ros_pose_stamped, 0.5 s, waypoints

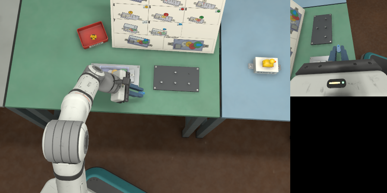R 576 75 64, 31 -64 -71, -90 -43 -1, 13. Camera 281 -100 1291, 23 12 -97, 48 -88 1
pose: {position: {x: 0.5761, y: 0.0752, z: 0.0641}, orientation: {x: 0.781, y: -0.493, z: 0.326, w: 0.202}}
gripper: {position: 0.0130}

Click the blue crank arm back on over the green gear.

pose: {position: {x: 0.6165, y: 0.1613, z: 0.0889}, orientation: {x: 0.781, y: -0.493, z: 0.325, w: 0.203}}
gripper: {position: 0.0001}
